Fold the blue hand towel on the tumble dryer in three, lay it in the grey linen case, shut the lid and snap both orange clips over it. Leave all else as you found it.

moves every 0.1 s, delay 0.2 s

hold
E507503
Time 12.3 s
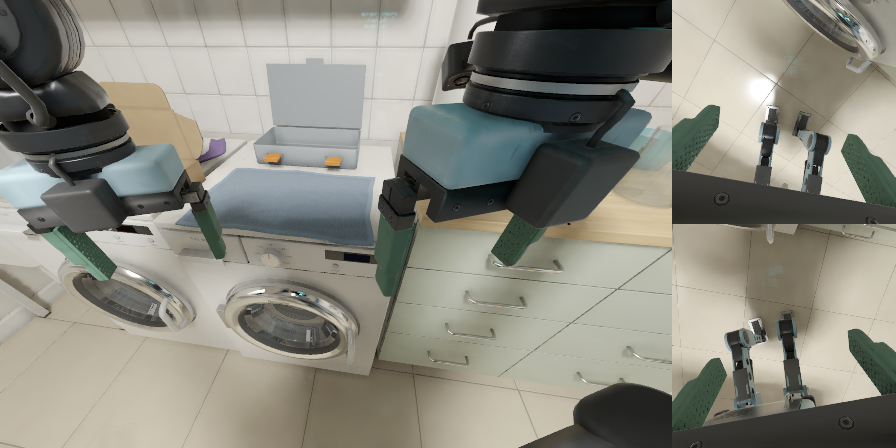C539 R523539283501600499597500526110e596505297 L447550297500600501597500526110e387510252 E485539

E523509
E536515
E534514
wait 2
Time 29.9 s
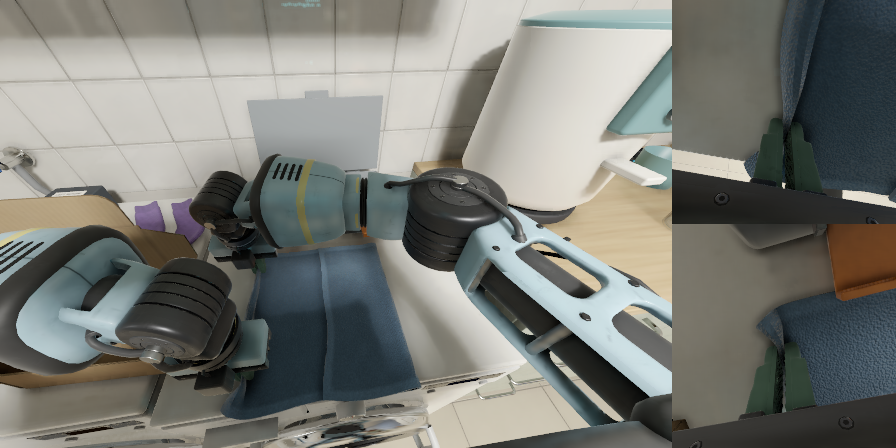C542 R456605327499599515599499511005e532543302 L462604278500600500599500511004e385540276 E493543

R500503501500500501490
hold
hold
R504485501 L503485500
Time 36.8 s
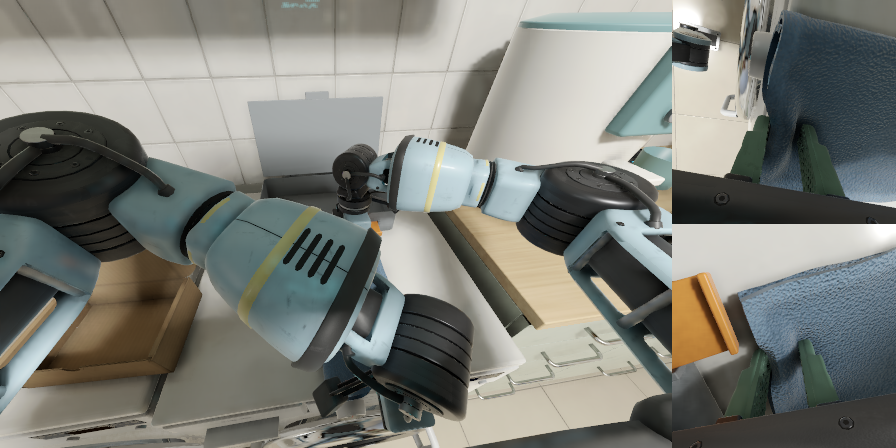C542 R509605336501599485511485402026e575543307 L516603277498599516488484598026e447525291 E493543

R501503496500500500491 L499505505499500500491
R501503498500500500493 L499505504499500500493
R501503499500500499495 L499506503499500500494
L499506502499500501494
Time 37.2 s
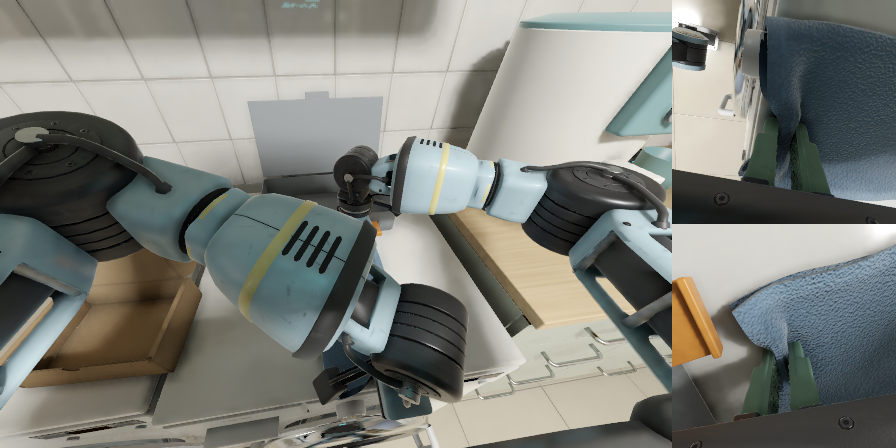C542 R509605334501599485512485402010e576543306 L516603279498599516488484598012e446525292 E493543

L499506501499500501495
hold
hold
L499506501500501500500
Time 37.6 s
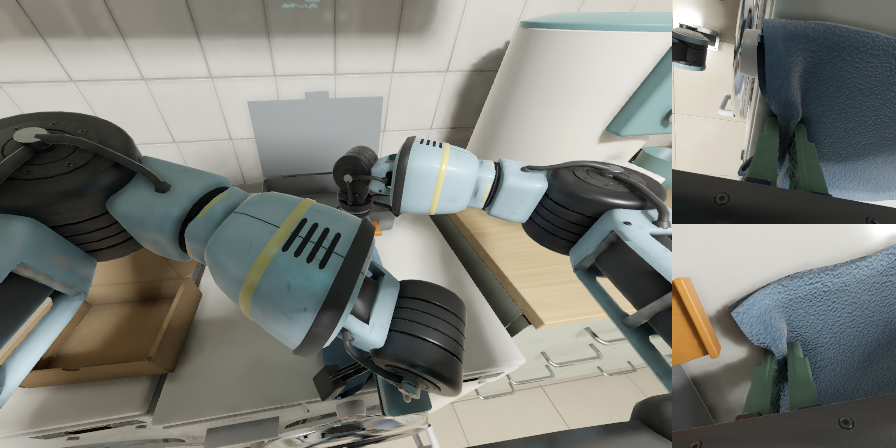C542 R509605334502599485511485402008e576543306 L516603280498599515488485598010e446525292 E493543

hold
hold
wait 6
R502491497499501500500 L498493501500501501500
R503476494498502500500 L497479502501502501500
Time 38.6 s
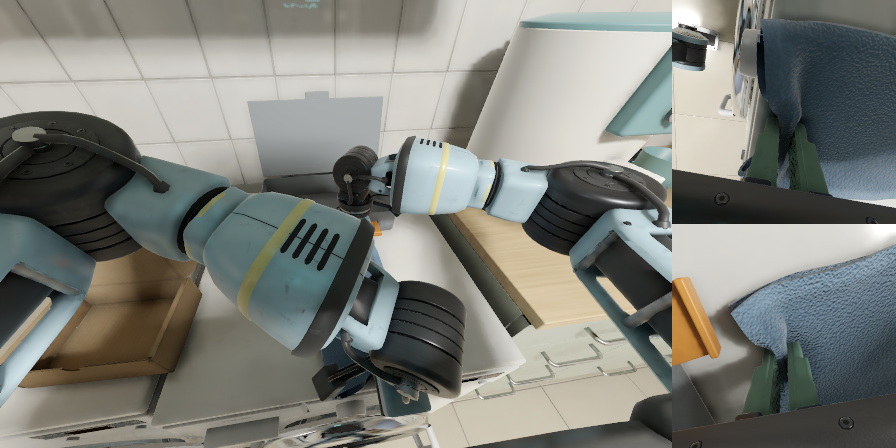C542 R509605334502599485511485402008e576543306 L516603280499599515489484598010e446525292 E493543

R503462492498503500500 L496465502501503500500
R502455491498504500500 L495456502502504500500
R503452494498506500500 L492453505502506500500
R505454497497509500500 L489454509502509501500
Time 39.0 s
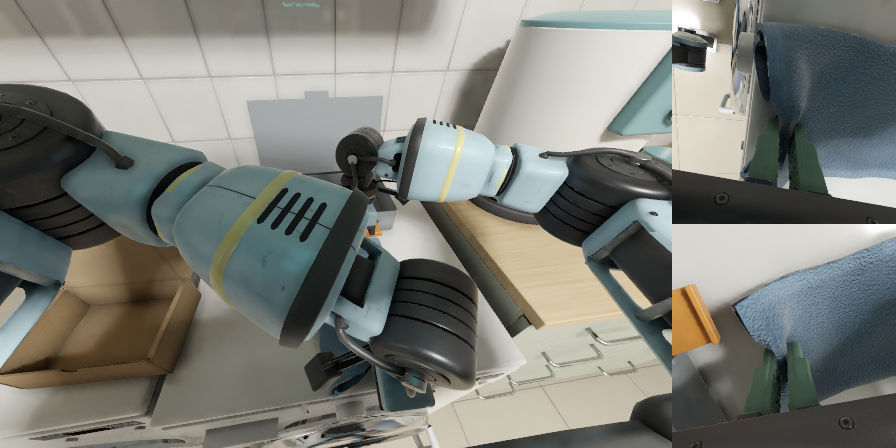C543 R510593331501599483508483402008e578538306 L514592280499599517492483598010e444520290 E493543

R506461505498513501500 L485461516501513501500
R506469511499516501500 L482469522500516502500
R506479517499517501500 L480478526499517502500
R505485520500518502500 L479485529499517502500
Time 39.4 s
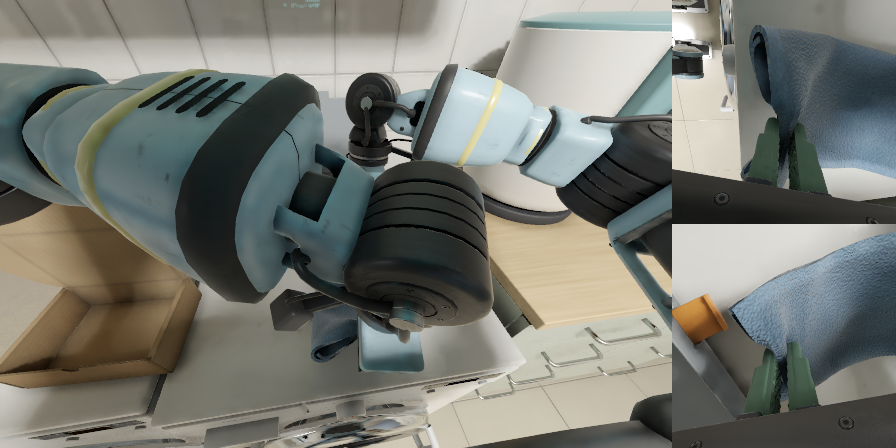C542 R512575332497598481493481402008e580530305 L509574285501598519507481598010e435512288 E493543

R506489521500518502500 L479490529499518502500e476503497
R506490521500518502500e500493499 L479491529499518502500
R505491521501518502500 L480491530499518502500
R504492522501518502500 L480492533499518503500
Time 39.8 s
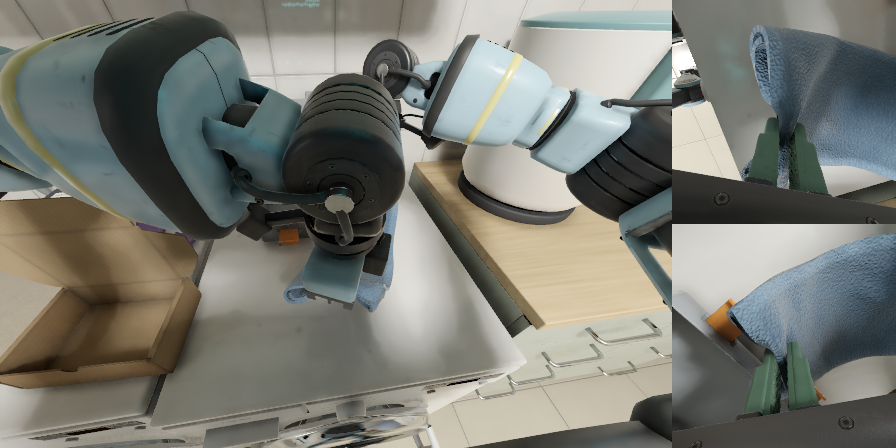C543 R515568340490598482469480407008e581527304 L500567297502598517532483593009e423512287 E493543

R504495522501518502500 L481494535500518503500
R503496522502518502500 L482496536500517504500
R502497521502518502500 L482497538501517504500
R501498521502518502500 L483498539501518504500
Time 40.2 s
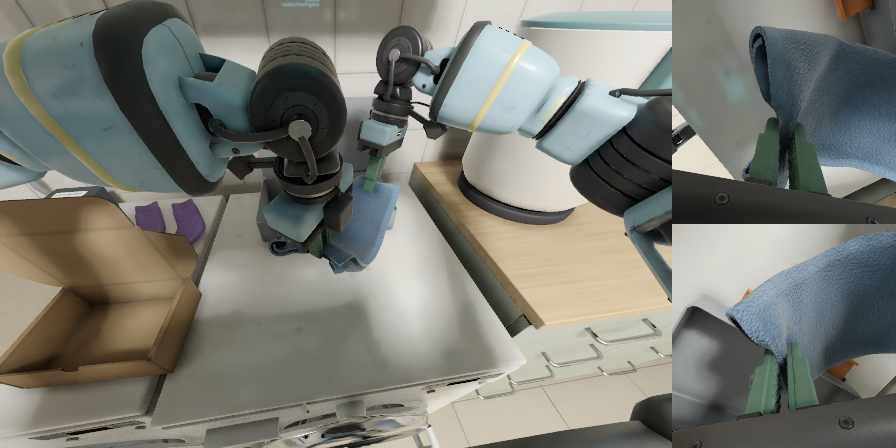C542 R516565349484598488446481418007e580525303 L491564312502599515555486583009e416515286 E493543

R500499521502518502500 L483499540501518505500
R500500521503518503500 L483500541501517505500
R501500521503518503500 L484500542501517505500
R502500522503518502500 L484501542501518505500
